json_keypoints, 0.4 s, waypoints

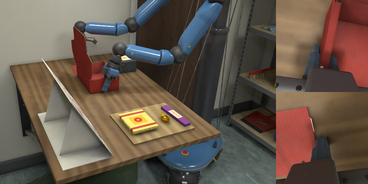R 645 -314 18, 0 0 -100, 2 -100 0, 0. L 642 103 23, 38 1 -92, 2 -100 0, 13. Base. Camera 1132 1492 738, -40 -80 -44, -90 42 5
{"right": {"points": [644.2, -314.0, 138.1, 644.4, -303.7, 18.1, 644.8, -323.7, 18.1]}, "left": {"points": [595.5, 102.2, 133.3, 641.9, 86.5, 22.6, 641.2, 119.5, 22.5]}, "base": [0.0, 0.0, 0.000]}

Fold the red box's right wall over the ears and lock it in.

{"right": {"points": [646.4, -304.8, 131.0, 646.0, -293.6, 11.1, 646.4, -313.9, 10.9]}, "left": {"points": [595.0, 103.6, 120.6, 640.3, 93.2, 9.3, 639.5, 116.6, 9.3]}}
